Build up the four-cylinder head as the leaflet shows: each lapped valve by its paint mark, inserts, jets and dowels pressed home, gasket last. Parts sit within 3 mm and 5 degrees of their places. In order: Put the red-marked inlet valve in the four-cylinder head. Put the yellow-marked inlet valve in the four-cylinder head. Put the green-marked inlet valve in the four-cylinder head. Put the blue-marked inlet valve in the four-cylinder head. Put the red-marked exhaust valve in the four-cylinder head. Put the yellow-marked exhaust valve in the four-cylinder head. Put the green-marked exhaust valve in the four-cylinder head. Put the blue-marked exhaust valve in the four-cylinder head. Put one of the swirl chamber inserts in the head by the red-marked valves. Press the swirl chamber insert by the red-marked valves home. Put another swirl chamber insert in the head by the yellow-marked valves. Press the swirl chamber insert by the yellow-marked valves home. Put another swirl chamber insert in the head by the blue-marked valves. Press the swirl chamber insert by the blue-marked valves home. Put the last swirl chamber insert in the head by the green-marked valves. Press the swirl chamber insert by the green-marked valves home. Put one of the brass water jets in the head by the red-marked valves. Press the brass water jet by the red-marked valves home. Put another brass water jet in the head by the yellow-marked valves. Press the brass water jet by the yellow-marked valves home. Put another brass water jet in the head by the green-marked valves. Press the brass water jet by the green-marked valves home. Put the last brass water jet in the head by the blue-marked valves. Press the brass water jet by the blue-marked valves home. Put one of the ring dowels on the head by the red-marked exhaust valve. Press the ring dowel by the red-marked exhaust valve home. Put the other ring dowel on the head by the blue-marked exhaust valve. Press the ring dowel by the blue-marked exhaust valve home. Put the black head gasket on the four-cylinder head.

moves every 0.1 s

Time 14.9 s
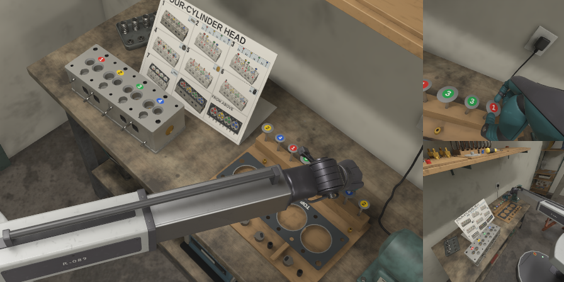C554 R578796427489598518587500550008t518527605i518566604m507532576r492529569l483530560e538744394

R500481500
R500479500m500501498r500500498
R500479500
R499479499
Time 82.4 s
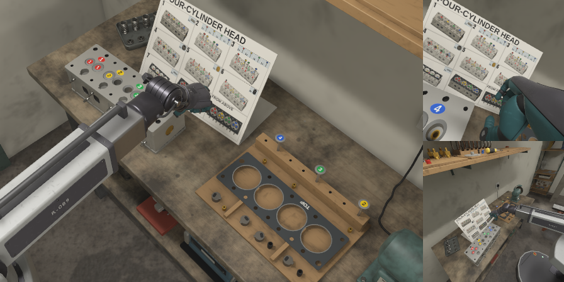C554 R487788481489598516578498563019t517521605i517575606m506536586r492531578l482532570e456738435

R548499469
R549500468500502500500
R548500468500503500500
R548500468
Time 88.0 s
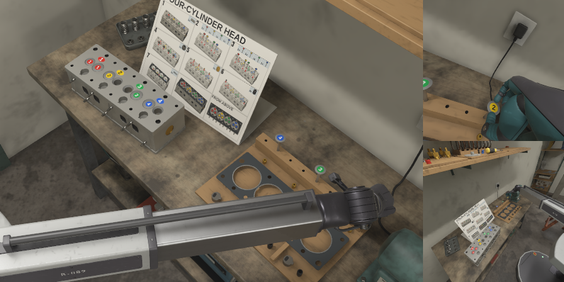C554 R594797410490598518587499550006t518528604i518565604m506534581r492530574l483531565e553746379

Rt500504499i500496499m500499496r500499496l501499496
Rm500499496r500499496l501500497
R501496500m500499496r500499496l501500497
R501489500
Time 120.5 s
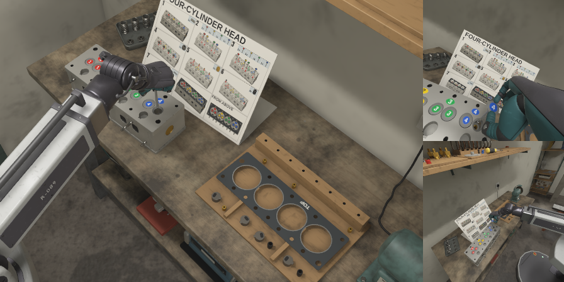C554 R461770486490598518577496564004t518529605i518564605m507532573r492529566l483531558e435724434

hold
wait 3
R501508500498500499500
R501516500496500498500
R500518500496500499500
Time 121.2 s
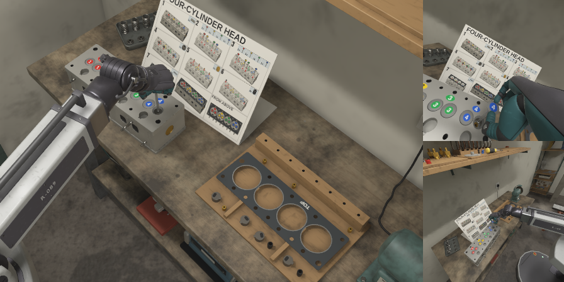C554 R461775486492599515577497564004t518529605i518564605m507532573r492529566l483531558e435727435

R501516499
R501512499
R502508499
hold
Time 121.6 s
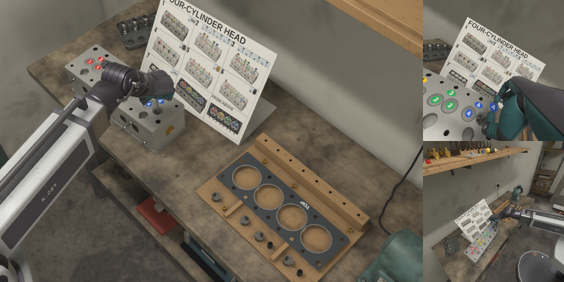C554 R461780485491599514577498564004t518530604i518564605m507532573r492529566l483531558e435731436

hold
Rt499502499i501493497
hold
R501501500
R501508500
R501516499
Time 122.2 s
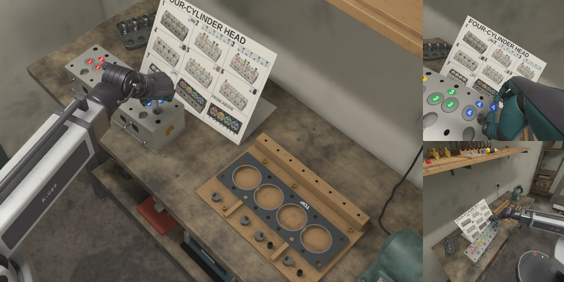C554 R461782486491599514577498564004t518529605i518564605m507532573r492529566l483531558e435732436

R501523499
R502526499
R502524499
R501519499
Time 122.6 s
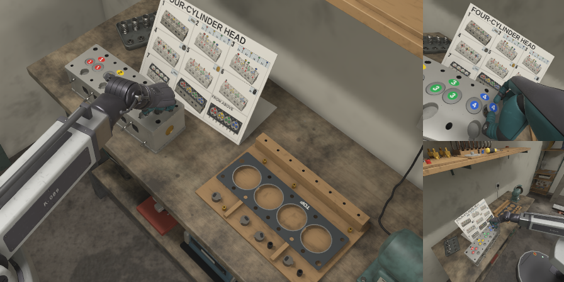C554 R461792485491599514577498564004t518529605i518564605m507532573r492529566l483531558e435740436

R501513500
R502507500
R502503499
hold
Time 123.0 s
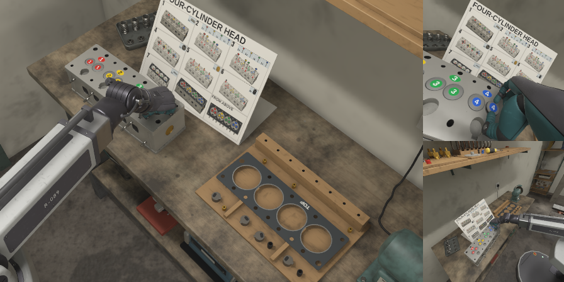C554 R461795485491599514577498564004t518529605i518564605m507532573r492529566l483531558e435744436

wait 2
Rt499501499i500497498
R501501500t499500500i500501500r500500501l501500500
R501500500t500499500r500500501l500500501
Rr500500499l499500500
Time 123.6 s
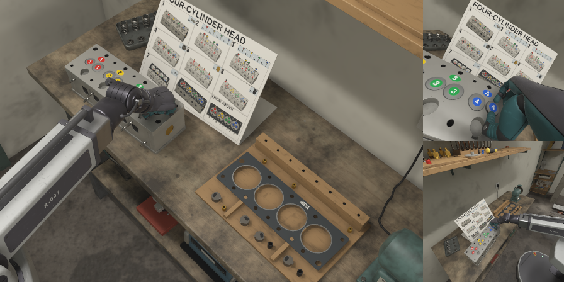C554 R461795485492599514577498564005t518529605i518565605m507532573r492529567l483531558e435744436

R502498499t501498500i500501500r500500499l499500500
R501497499t500498500i499503501m500500502r500500501l500500501
R501493500t499495500i499506500m500502507r500500505l501500505
R501489500t499493501i499509500m500502509r499499506l500500504
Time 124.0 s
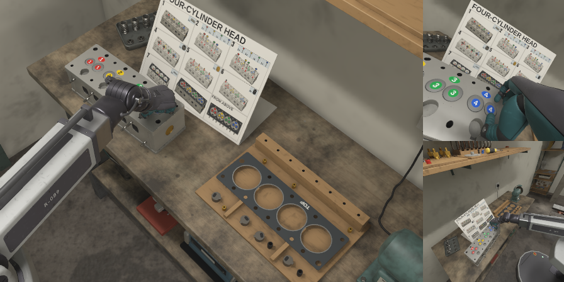C554 R461793485492599514577498564011t517525605i517569606m507533577r492529569l483531561e435742436

R501487499t499495500m499503509r499500506l500501508
R501487499m499502507r499500505l499501505
R501491500i500501500m500502505r500501503l500501504
Rm500501503r500501502l500501502
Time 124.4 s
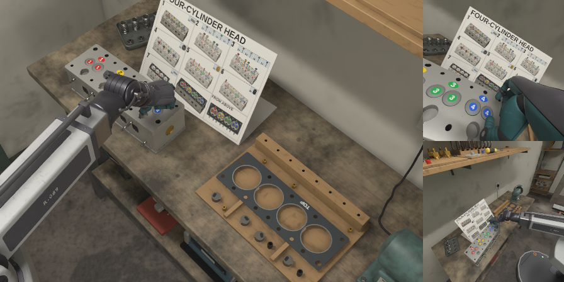C554 R461789485492599514577498564019t517521605i517575605m506536586r492530575l482532567e435738436

Rr500501502l500501502
Rr500501502l500501502
R502500499l500500502
Rt500498503i500503505m500502504l500500503
Rt501491510i499513512m499514520
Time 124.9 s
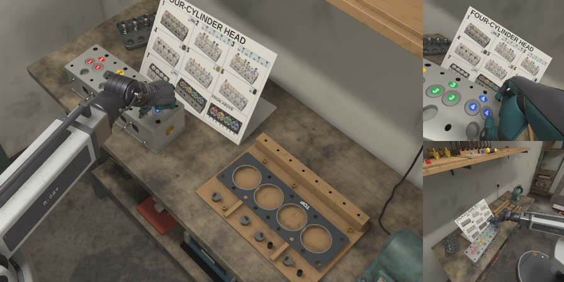C554 R461789485491599514577498564022t517520607i517577608m506537589r492531578l482532570e435738436

Rt501480515i502523513m498534533l500500501
Rt499474513i504524508m500554531
Rt498478507i506513503m501550517
Ri505504500m502537504
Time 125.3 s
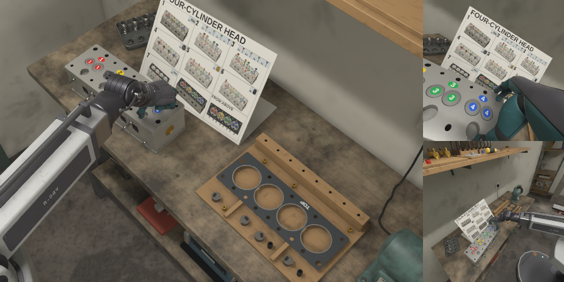C554 R461789485491599514577498564084t516495622i520601620m505586623r492531578l482532570e435738436

Ri504502499m501519499
Rt499498500
R502499499t499503500i501501500m500497500
R508496495500502500500t499507500i500496502m500492500
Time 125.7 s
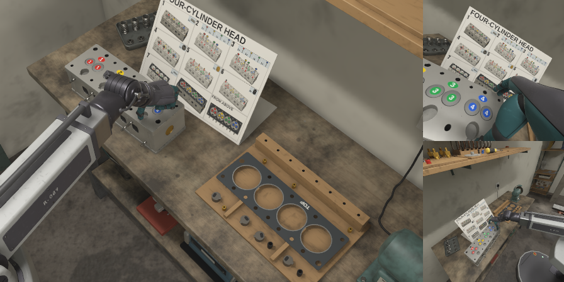C554 R462789485492599514577498564093t515492622i524603619m506602623r492531578l482532570e435738436

R516494489499505499500t500510500i500493502m500488500
R526495481498508499500t500510500i500491503m500489500
R535498474498511499500t500511500i500492502m500489500
R540502468497514498500t500511500i500493502m500489500
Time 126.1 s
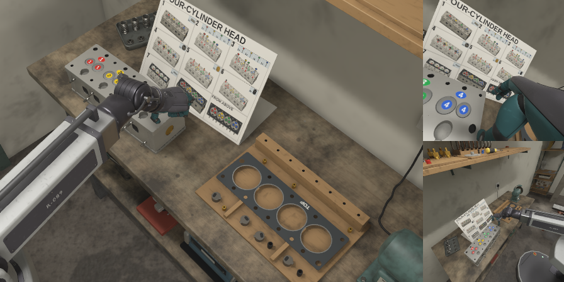C554 R474787476495599512585498553071t515505622i524593622m506588623r492531578l482532570e440737432

R539504465496515498500t500510500i500492501m500489500
R539506463496516498500t500508500i500491501m500489500
R538508463496517499500t500506500i500490500m500489500
R536509462495518499500t500505500i500490500m500495500
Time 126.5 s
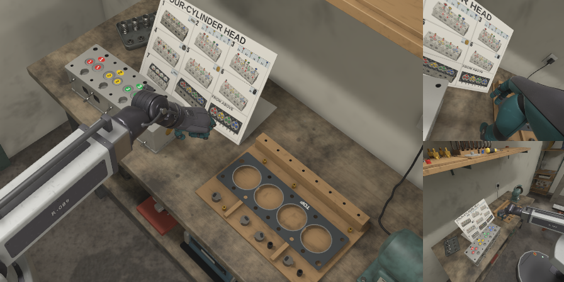C554 R490790460499600507595499531048t515515622i524581623m506574623r492531578l482532570e449738425

R536510460495518499500t500505500i500490500m500496500
R534511459495517499500t500506500i500495500
R533512459495518499500t500507500i500495500
R531512459495518499500t500499500m500498500l501500500
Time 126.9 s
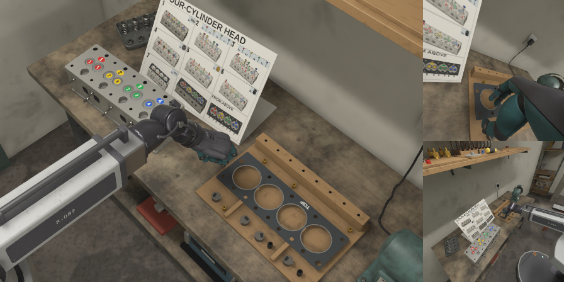C554 R504795443500600501600499506036t515521622i524573623m506572623r492531578l482532570e457741420

R530514458495517500500t500504498i499493499m500496499r500499497l501499497
R528515456495517501500t500501500i500499500m500501500r500501500l500500501
R527516456495516501500t500504500i500499500m500499500r500501500l500500501
R525517456495515500500t500506499i500498500m500498500r500500498l501500499
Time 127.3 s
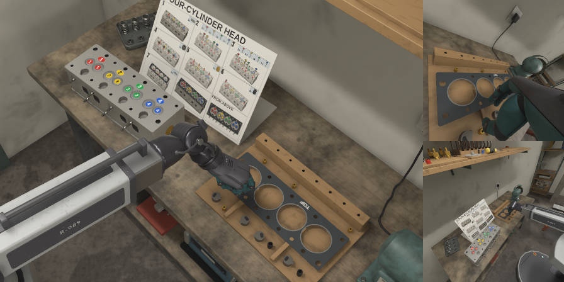C554 R515801424499600495598500482032t515523622i524570623m506570623r492531578l482532570e468746413

R522519458495514501500t499500500i500501500m500501500r499500500l500500501
R517518465496512501500t500499500r500500501
R512517475498509500500l500501502
R507513486498505500500
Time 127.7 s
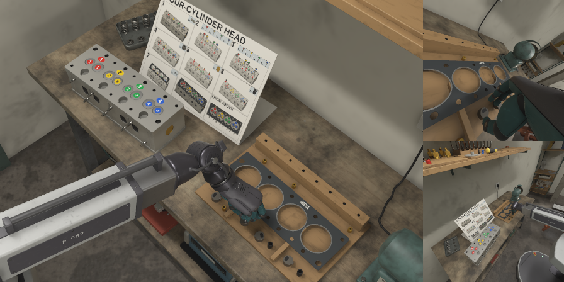C554 R521808410497600491594500467033t515524622i524571623m506572623r492531578l482532570e475752407

R503508494
R501504498
R501501499500501500500
hold
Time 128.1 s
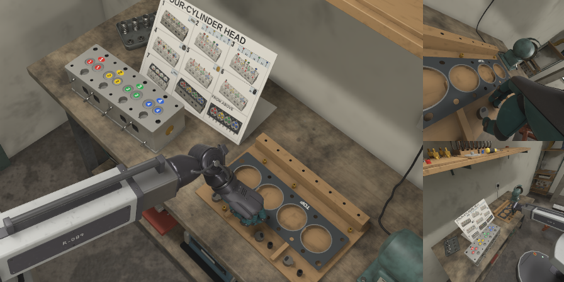C554 R522810410496599491594500465033t515524622i524571623m506572623r492531578l482533570e476754407

hold
hold
hold
R500501500
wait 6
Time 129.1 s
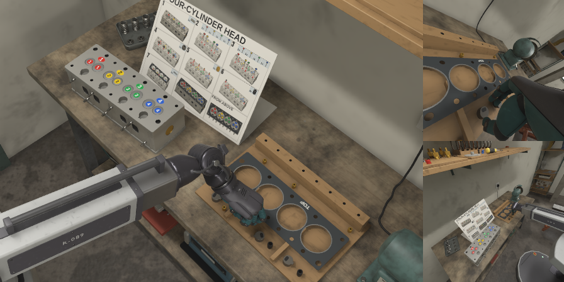C554 R521810410496599490594500465033t515524622i524571623m506572623r492531578l482533570e476754407

R500508501
R500515502
R500514501
R501509500
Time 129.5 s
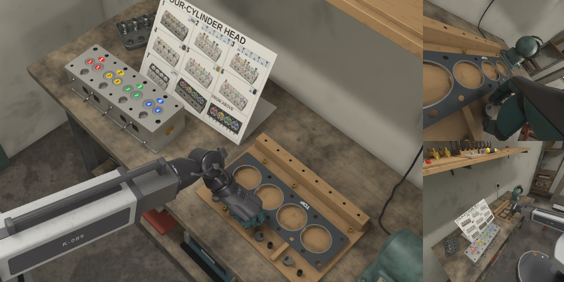C554 R521815410496599490594500465033t515524622i524571623m506572623r492531578l482533570e476758407

R501504500
hold
hold
Rt500503500i500497500m500497500
Rt500505500i500495500m500496500
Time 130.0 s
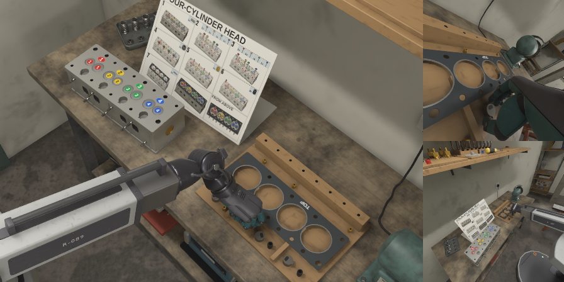C554 R521815410496599490594500465030t515525622i524570623m506570623r492531578l482533570e476759407

Ri500495500m500496500
Rt500504500i500495500m500496500
Rt500503500i500495500m500496500
Rt500503500i500495499m500496500
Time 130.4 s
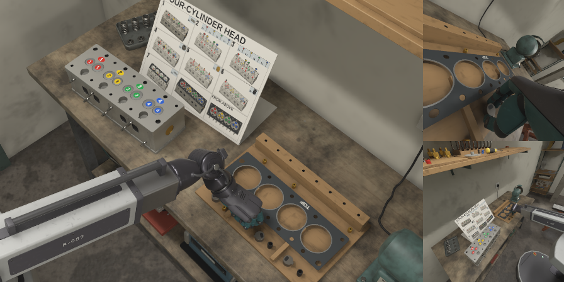C554 R521815410496599490594500465022t515529622i524565623m506566623r492531578l482533570e476759407

Rt500499500i500499500m500496500
Rm500496500
Rt500503499i499499500m500499500
Rt501511497i499496499m500498499r500499497l501499498
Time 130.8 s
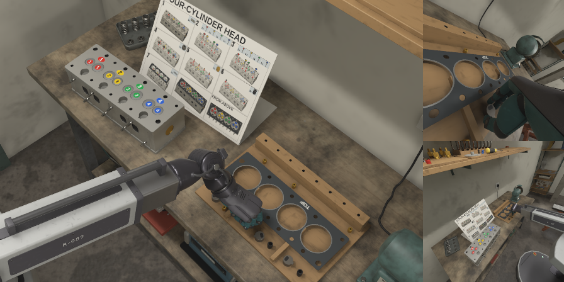C554 R521815410496599490594500465020t515528622i524564623m506563623r492531578l482532570e476758407

Rt501512497i499495499m500498498r500499496l501499496
Rt501509498i500496499r500499496l502499496
Rt501509498i499495499m500495498r500499496l502499496
Rt501510497i499493498r500499496l502500496
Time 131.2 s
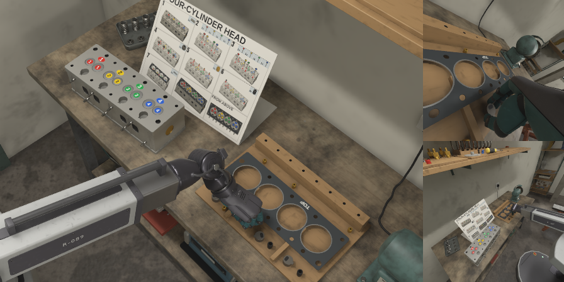C554 R521815410496599490594500465019t515530622i524564623m506564622r492530574l483531565e476759407

Rr500499496l501499496
Rt501512496m499494498r500499496l501499496
Rr500499496l500499496
R500496500i499493499r500499496
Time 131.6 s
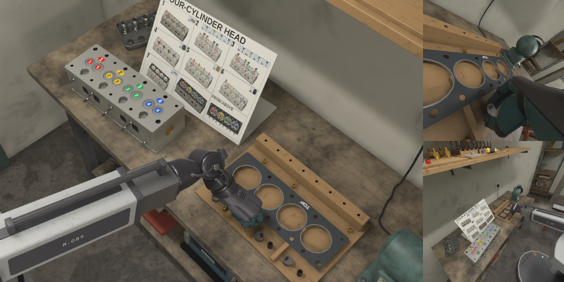C554 R521815410496599490594500465018t515530622i524564623m506563622r492529569l484530560e476759407

R499487501m500494498r500499496
R493478507500499500500t501512496r500499496l500501498
R484473516500498500500r500500496
R476471524500498500500
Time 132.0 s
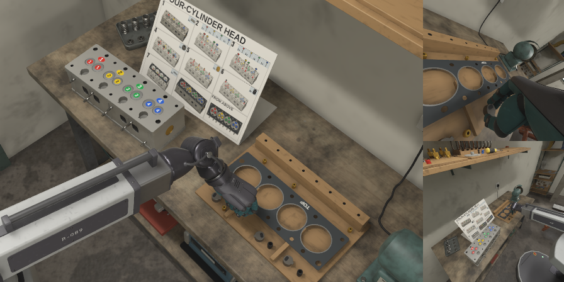C554 R516805415497599490594500467018t515530622i524563623m506563622r492528566l483531557e472752410

R470473529500498500500t501514495i499492498m500493497
R467477532500498501500t502516495m500492497r500501498
R465480534500498501500
R465483535500497501500r500500498
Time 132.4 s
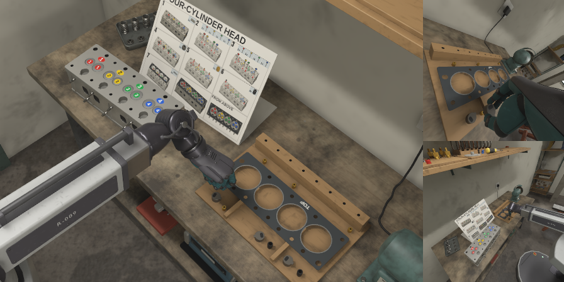C554 R502795429497599490595499470018t515531622i524563623m506563622r492529565l483531557e460743419

R464485536500497501500
R464487536500497501500
R464488537501497501500
R463489537501497501500
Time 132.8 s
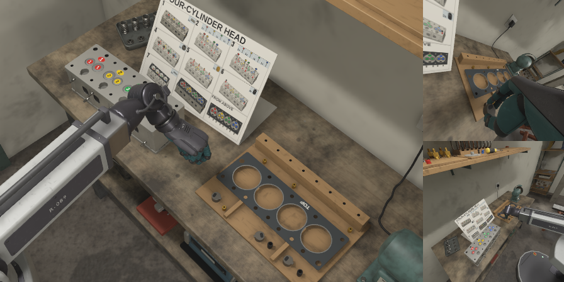C554 R488790443498599490596499474018t515531622i524563623m506563622r492529564l483531557e447738431

R463490537500497501500
R463491537500498501500
R462493537501497501500
R463494537501497501500
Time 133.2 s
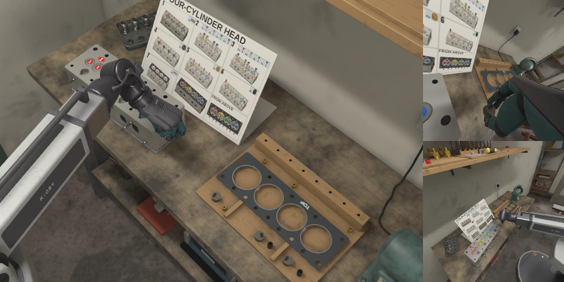C554 R469786461498599490598499478018t515531622i524563623m506563622r492529564l483531557e433735444

R463495537500497501500
R463495537500497501500
R462496537500497501500
R462497538501497501500
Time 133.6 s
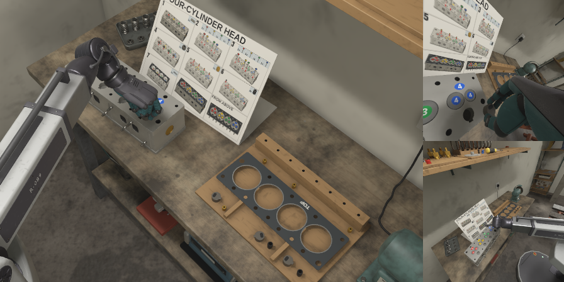C554 R452784476499599489598499482018t515531622i524563623m506563622r492529564l483531557e420733457

R463498538501497501500
R463499537500497501500
R463500537500497501500
R463500537
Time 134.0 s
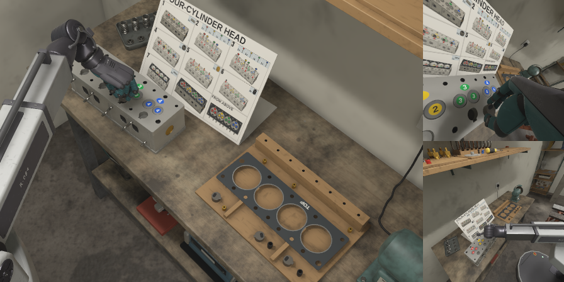C554 R436783493499599489599499486018t515531622i524563623m506563622r492529564l483531557e406732471

R463501537501498501500
R463502537501497501500
R463503537500497501500
R463503537500498500500
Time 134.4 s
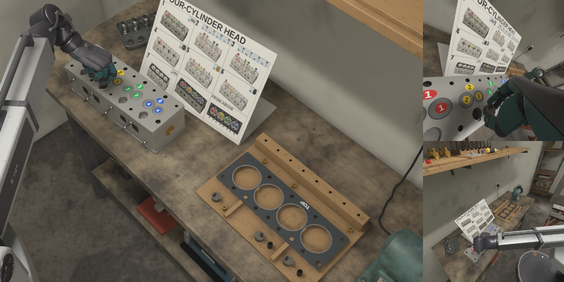C554 R419784509499599489599500490018t515531622i524563623m506563622r492529564l483531557e392733486

R464505536500498500500
R468506532501498501500
R475507525501498501500
R484506517
